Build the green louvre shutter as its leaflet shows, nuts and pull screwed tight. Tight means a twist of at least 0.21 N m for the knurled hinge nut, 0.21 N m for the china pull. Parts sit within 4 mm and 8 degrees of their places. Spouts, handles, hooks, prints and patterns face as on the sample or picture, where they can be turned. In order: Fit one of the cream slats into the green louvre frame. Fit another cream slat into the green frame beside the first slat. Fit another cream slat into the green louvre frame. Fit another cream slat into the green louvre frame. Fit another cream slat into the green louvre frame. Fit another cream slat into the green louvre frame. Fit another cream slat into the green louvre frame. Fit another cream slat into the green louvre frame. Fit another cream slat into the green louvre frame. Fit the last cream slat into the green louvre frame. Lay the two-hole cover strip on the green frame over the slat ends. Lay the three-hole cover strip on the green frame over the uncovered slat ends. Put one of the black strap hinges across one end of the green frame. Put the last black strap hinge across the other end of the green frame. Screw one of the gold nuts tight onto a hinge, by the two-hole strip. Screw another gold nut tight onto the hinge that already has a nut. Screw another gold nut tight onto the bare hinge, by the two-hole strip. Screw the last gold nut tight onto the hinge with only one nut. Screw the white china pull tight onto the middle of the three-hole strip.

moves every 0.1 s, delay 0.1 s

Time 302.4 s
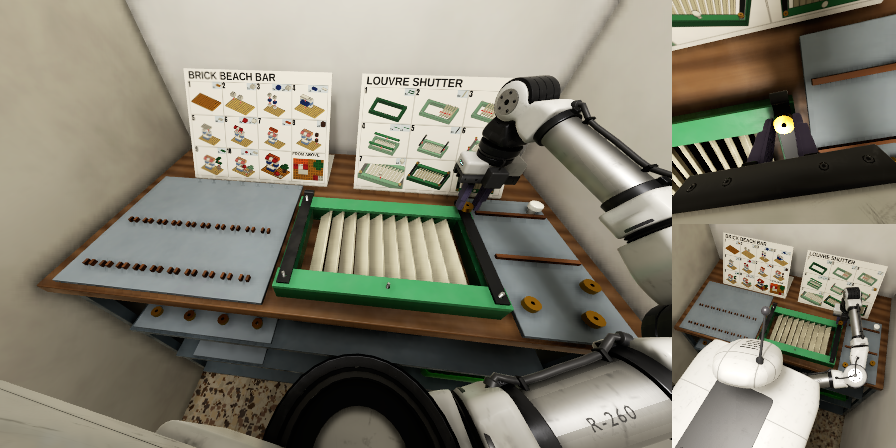C546 R577592352500600500600500495025e591556265

hold
hold
R500500500500517500500
R500500500500535500500e498491498
R500500500500549500500
R500500500500556500500e496485497
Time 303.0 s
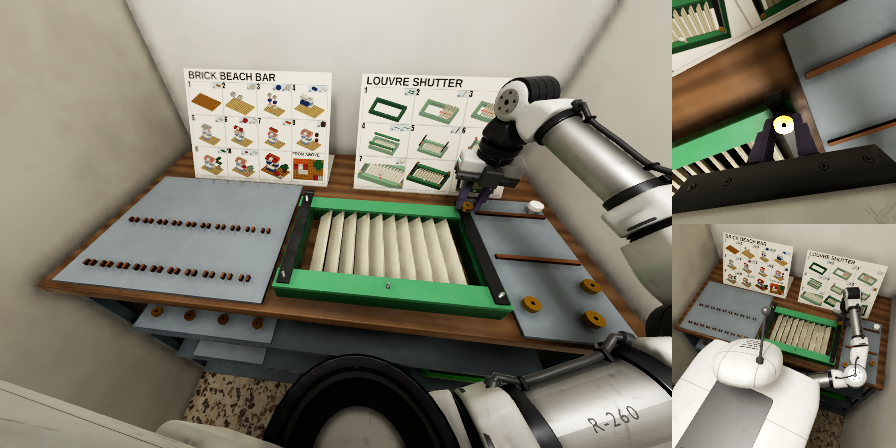C546 R577592352500600500594500465025e591555265

R500500500500560500500
R500500500500562500500e495484495
R500500500500562500500
R500500500500561500500e493481497
R500500500500561500500e497492498
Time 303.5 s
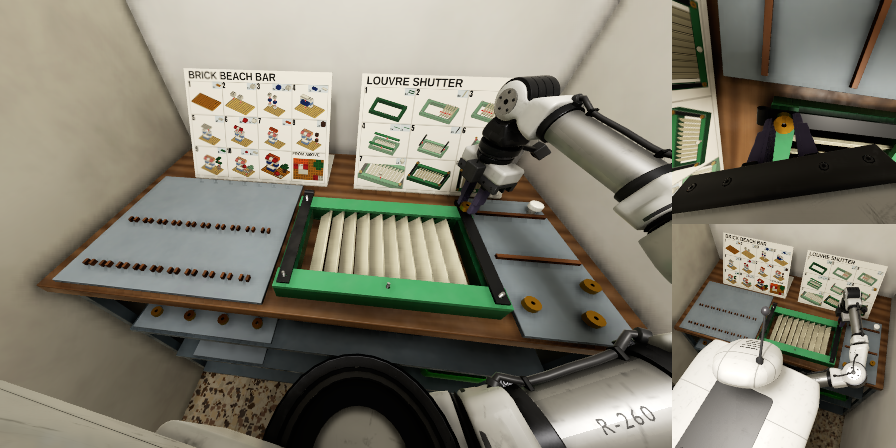C546 R577592352500600500506500400025e588546263

R500500500500562500500
R500500500500562500500e500500500
R500500500500561500500e501502500
R500500500500561500500
R500500500500561500500e501502500
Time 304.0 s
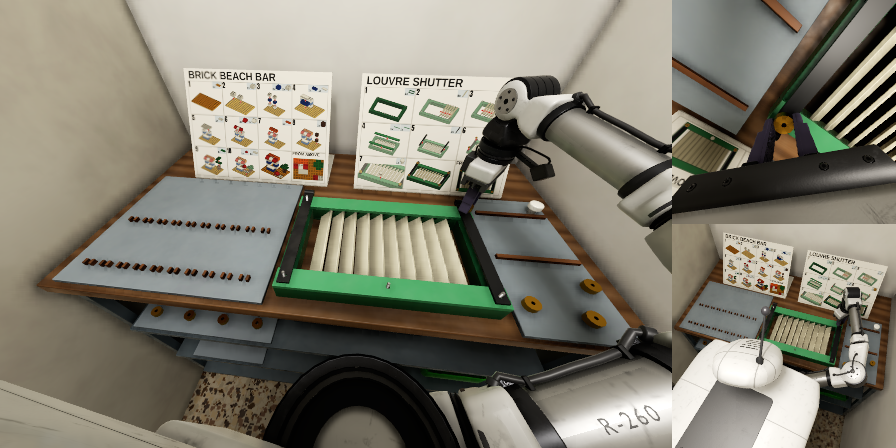C546 R577592352500600500415500447025e588545263

R500500500500562500500
R500500500500562500500e501503500
R500500500500562500500
R500500500500561500500
R500500500500561499500e500500499
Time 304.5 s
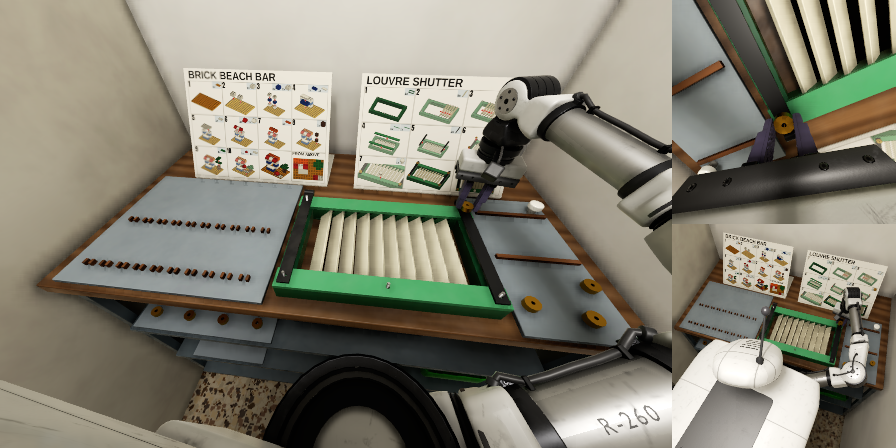C546 R577592352500600500413500549025e588544262

R500500500500561500500
R500500500500562500500e502504500
R500500500500562500500
R500500500500562500500e501502500
R500500500500561500500
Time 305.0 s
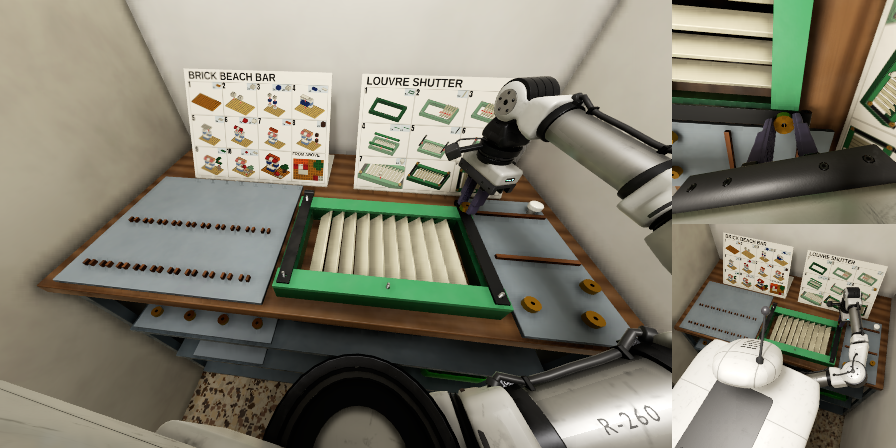C546 R577592352500600500490500600025e588545262

R500500500500561500500e500501500
R500500500500560499510e501503499
R500500500500555500509
R500500500500545500500
R500500500500528500500
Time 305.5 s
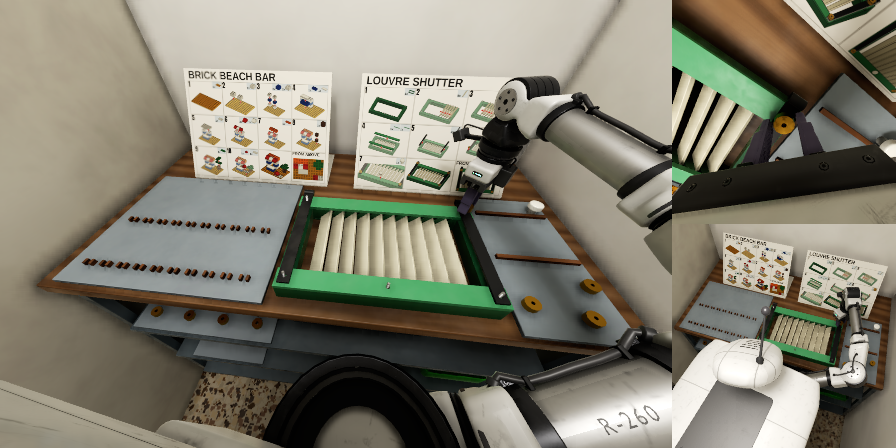C546 R577592352500600500583500556034e588545262

hold
hold
hold
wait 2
R500500500500483499500e501502499
R500500500500465499500
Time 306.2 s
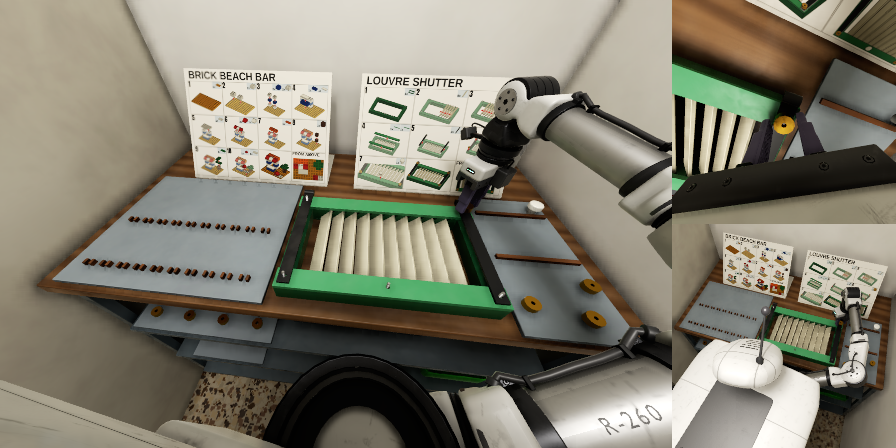C546 R577592352500600500587500549034e588544262

R500500500500451500500e505513501
R500500500500444501500
R500500500500440500500e505515502
R499500500500438500500
R499500500500438500500e503512505
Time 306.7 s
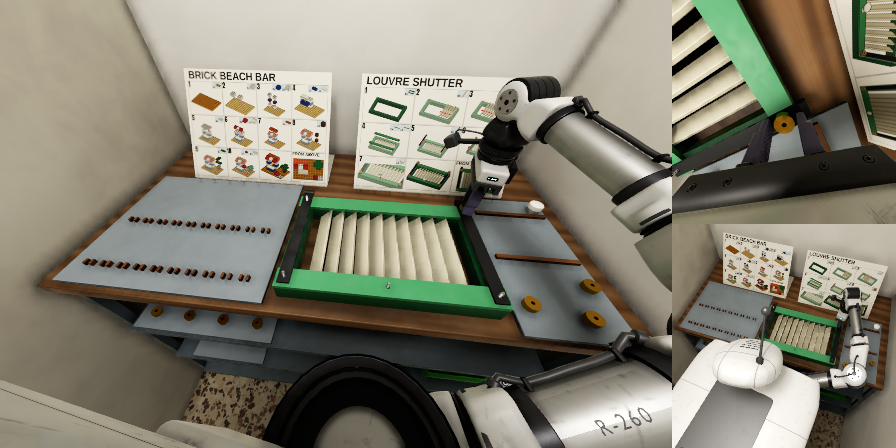C546 R577592352500600501515499599034e590552263

R500500500499438500500
R501500500500439500500e501505502
R500500500500439500500e500499499
R500500500500439500500e500500500
R500500500499438500500e500500500
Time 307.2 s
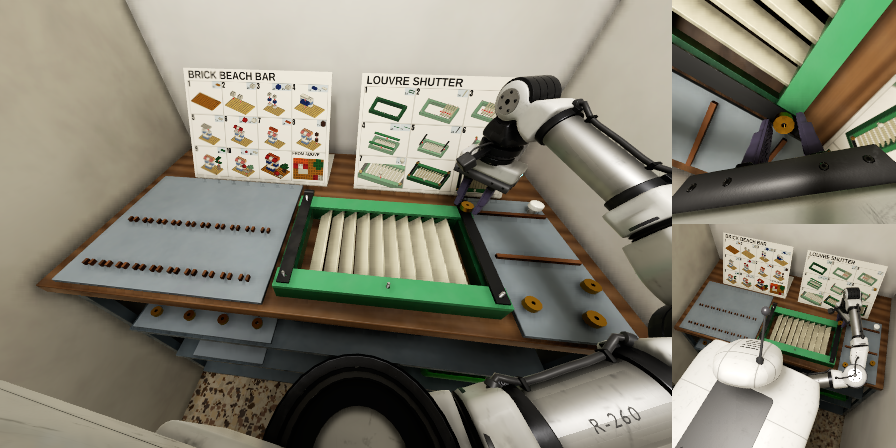C546 R577591352500600501420499560034e591554264

R500501500499438500500e499497500
R500500500500438500500
R500500500500439500500e500499498
R500500500500439500500e499496499
R500500499500439500500
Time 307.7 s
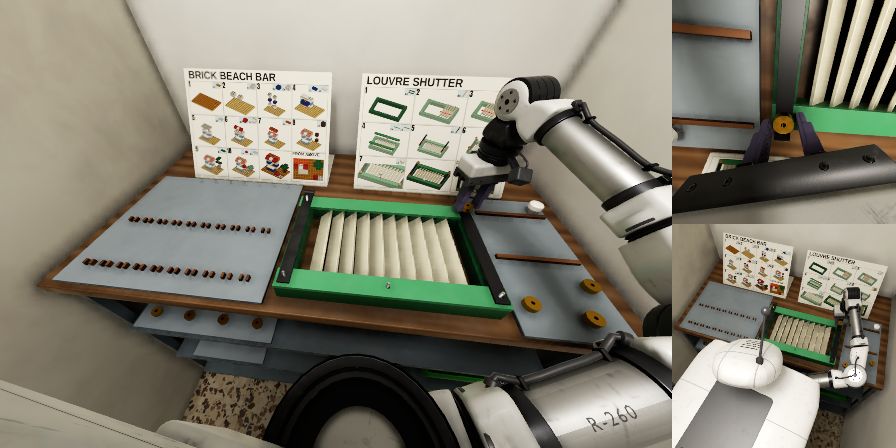C546 R577592352500600500409500459034e591554264

R500500500500438500500e500501500
R500501501500438500500e499496499
R500499500500438499500
R500500499500439500500e500499500
R500500500500439500500e499496500
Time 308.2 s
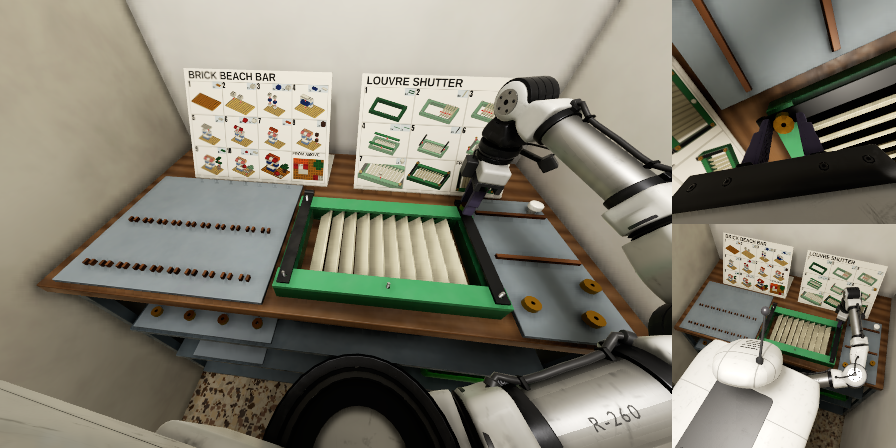C546 R577592352500600500483500402034e591555265

R500500500500439500500
R500500500500438500500e500501500
R500501500500438500500e499496500
R500499500500440500481
R500499500500446500500e502508502
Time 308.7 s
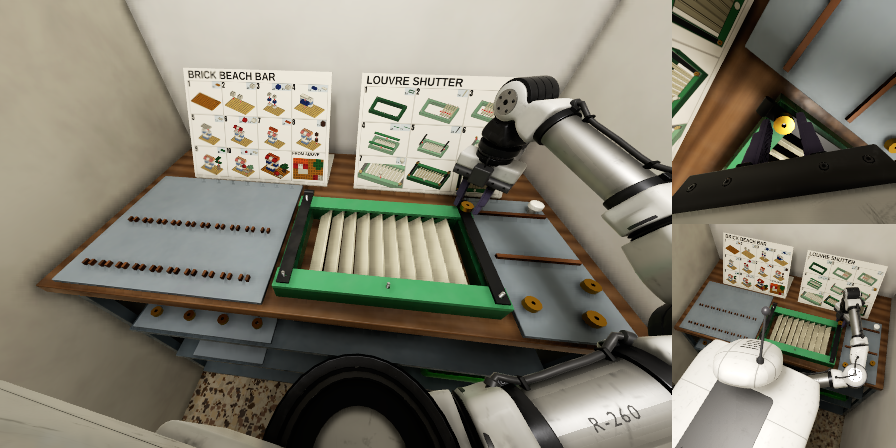C546 R577592352500600500584500446034e591555265

R501501500500455500500
R500500500500472500500
hold
hold
hold
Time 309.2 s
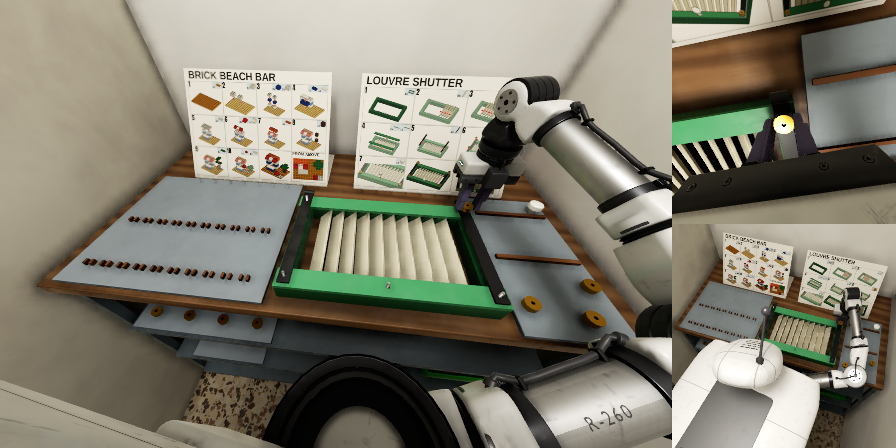C546 R577592352500600500600500496025e591558265

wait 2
R500500500500517500500e499494498
R500500500500534500500
R500500500500549500500e497488497
R500500500500557500500
R500500500500561500500e496485496
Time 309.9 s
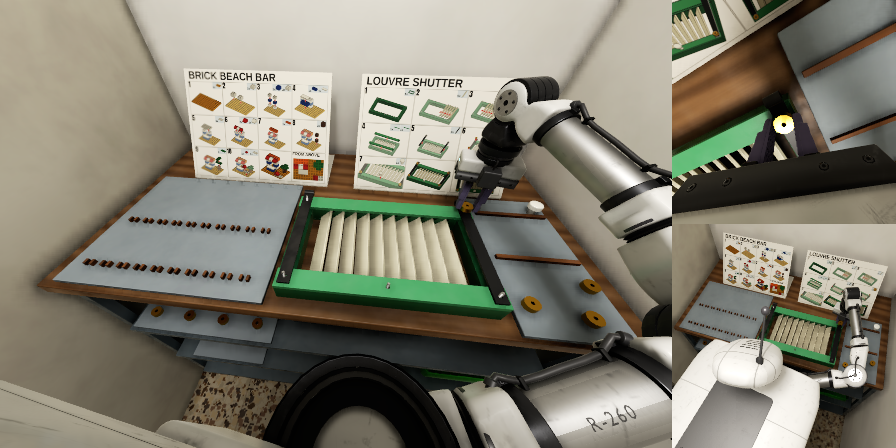C546 R577592352500600500591500458025e591555265

R500500500500561500500
R500500500500561500500e495483496
R500500500500562500500
R500500500500562500500e494482496
R500500500500561500500e498494498
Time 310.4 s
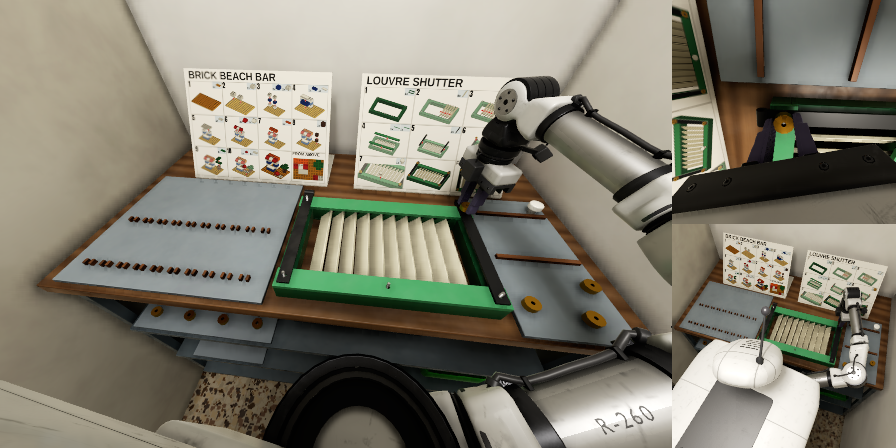C546 R577592352500600500496500400025e588546263

R500500500500561500500
R500500500500562500500e501503500
R500500499500562500500
R500499499500561500500e500499499
R500499499500561500500e501502500
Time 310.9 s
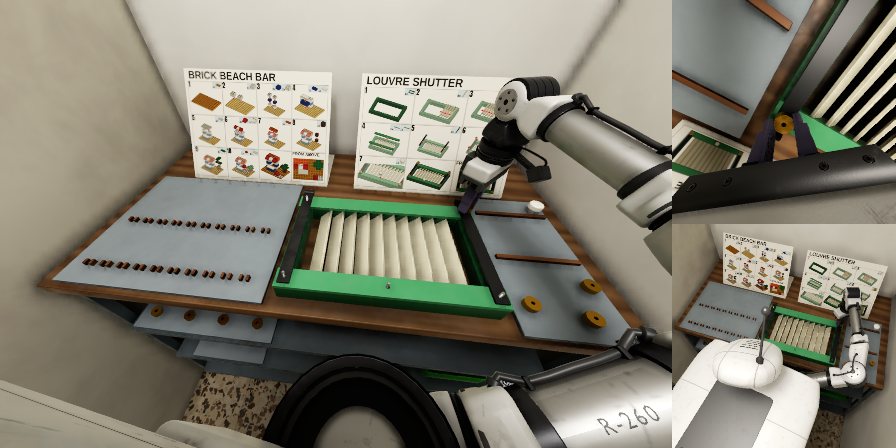C546 R577592352499600500416500446025e588545262

R500499499500562500500
R500499499500562500500e501503500
R500499499500561500500
R499499499500561500500e499498500
R499499499500562500500e500499500
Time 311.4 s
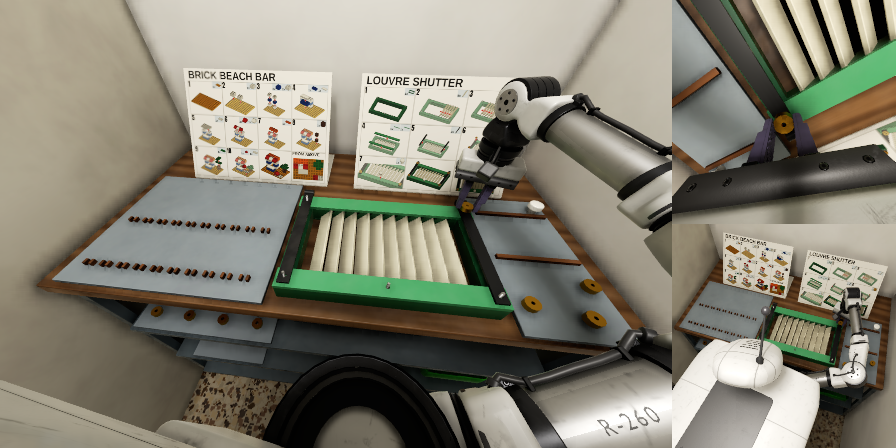C546 R577592352500600500412500548025e588546262

R499499500500562500500
R499499500500561500500e501502501
R499499500500561500500
R499499500500561500500e501503500
R499499500501562500500
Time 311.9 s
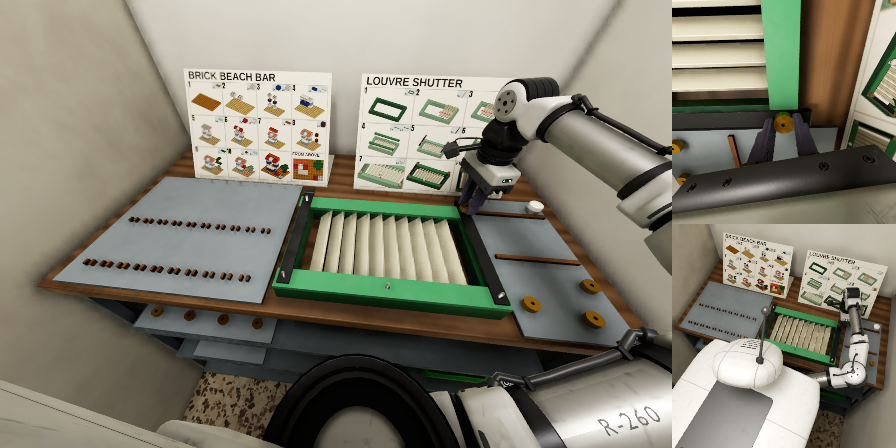C546 R577592352500600500511500599025e588545262

R499499500501560500510
R499499500501554500509
R499499500500545500500
R500499500500528500500e496491499
hold
